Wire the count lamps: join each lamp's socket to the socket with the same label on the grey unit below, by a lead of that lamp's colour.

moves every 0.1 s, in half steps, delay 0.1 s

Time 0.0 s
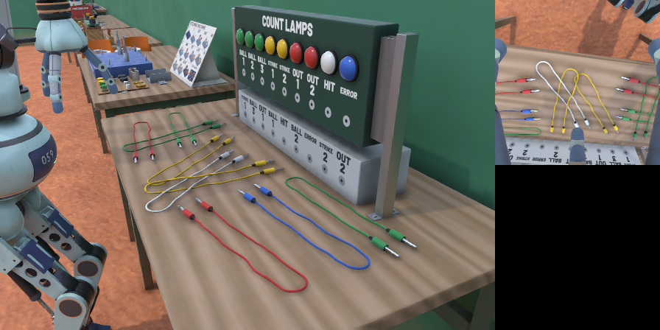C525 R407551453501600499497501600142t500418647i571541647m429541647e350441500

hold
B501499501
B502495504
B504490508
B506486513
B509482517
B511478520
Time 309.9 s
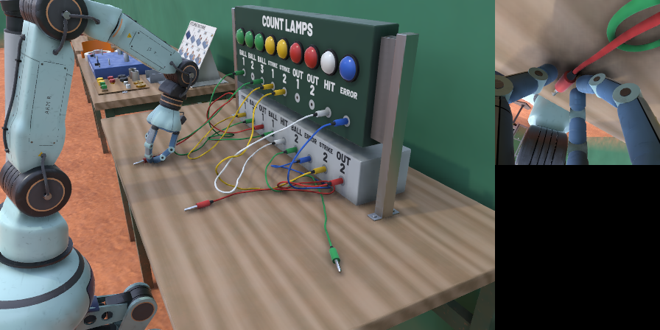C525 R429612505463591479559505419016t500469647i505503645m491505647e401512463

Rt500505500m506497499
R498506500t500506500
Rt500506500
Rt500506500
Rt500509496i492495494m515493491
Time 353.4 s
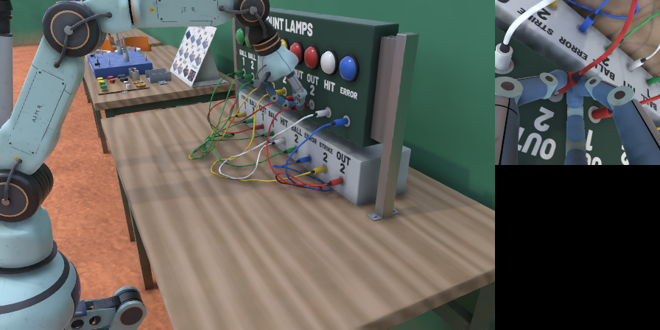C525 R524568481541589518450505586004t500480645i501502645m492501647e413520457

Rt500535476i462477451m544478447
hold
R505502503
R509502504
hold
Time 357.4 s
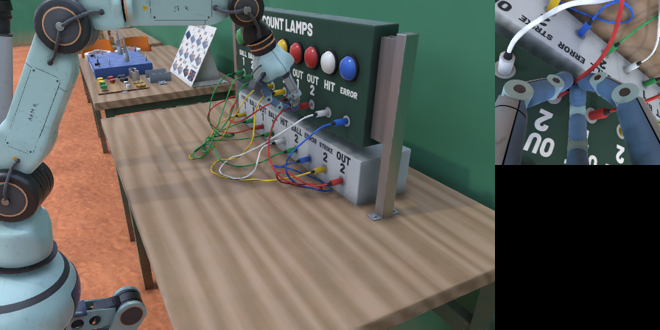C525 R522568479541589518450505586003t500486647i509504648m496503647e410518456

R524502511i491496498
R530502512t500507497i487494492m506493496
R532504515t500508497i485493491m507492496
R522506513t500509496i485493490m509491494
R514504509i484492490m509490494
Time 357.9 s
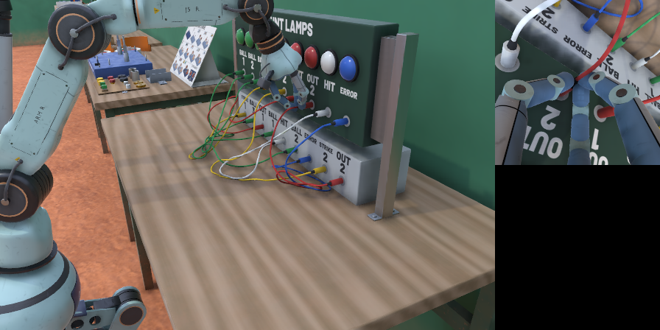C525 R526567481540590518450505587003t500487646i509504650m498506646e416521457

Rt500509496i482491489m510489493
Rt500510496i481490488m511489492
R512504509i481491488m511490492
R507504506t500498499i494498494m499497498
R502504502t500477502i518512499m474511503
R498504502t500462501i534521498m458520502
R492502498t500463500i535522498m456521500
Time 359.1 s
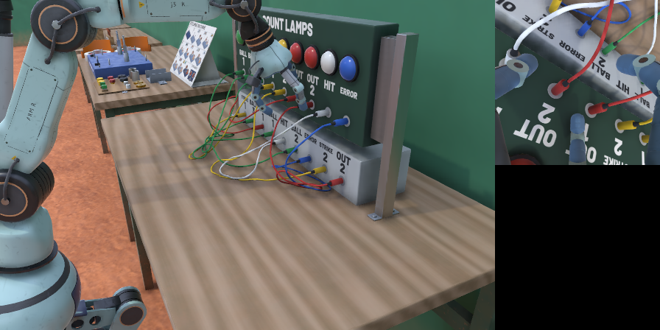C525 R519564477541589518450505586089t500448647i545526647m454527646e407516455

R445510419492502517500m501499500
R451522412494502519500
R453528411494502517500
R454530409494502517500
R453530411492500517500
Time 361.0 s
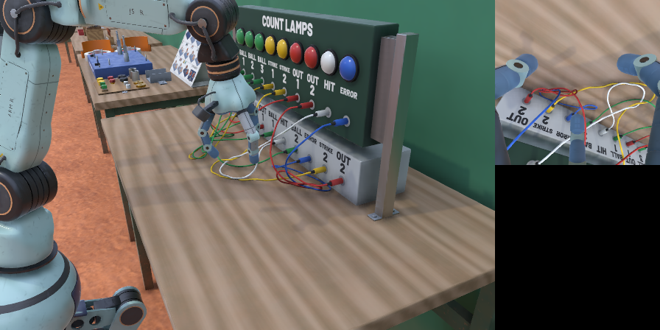C525 R493575433515598508451500587089t500448647i545526646m454526646e399513450

done
